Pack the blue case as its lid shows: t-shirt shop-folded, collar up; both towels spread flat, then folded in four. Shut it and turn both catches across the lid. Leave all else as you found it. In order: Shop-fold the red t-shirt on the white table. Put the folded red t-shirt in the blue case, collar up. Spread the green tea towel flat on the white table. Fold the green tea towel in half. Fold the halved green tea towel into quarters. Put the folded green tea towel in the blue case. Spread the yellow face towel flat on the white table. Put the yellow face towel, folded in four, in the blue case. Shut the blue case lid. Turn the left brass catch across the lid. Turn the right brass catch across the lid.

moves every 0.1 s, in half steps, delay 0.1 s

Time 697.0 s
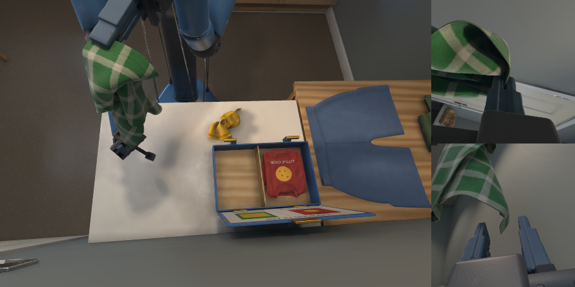C572 R455635293539414468436500423038e424639377 L464562305456517412492401485003e500630373

R507480496
R503488497
hold
hold
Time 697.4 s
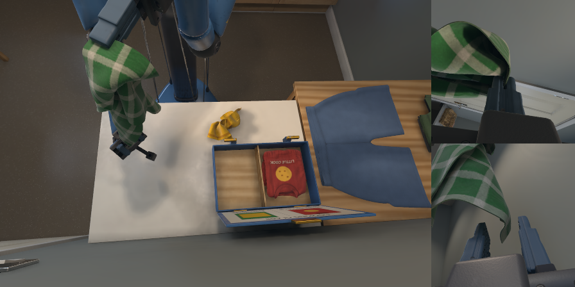C572 R457631292539414468436500423038e424640379 L464562305456517412492401485003e500630373

hold
hold
R501500502500500500462
hold
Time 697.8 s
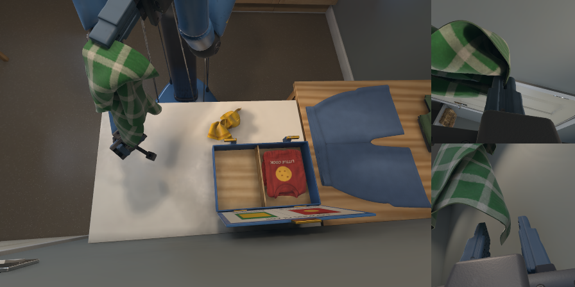C572 R457631293539414468436500423038e424640379 L464562305456517412492401485003e500630373

hold
hold
hold
hold
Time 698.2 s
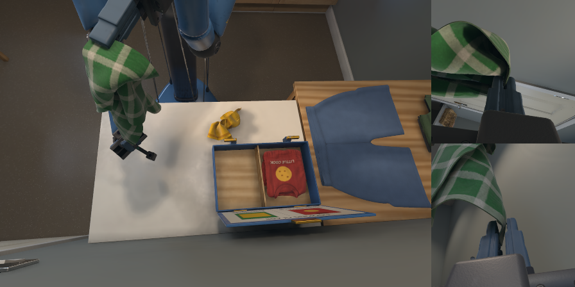C572 R457631293539414468436500423004e424640379 L464562305456517412492401485003e500630373

hold
hold
hold
hold
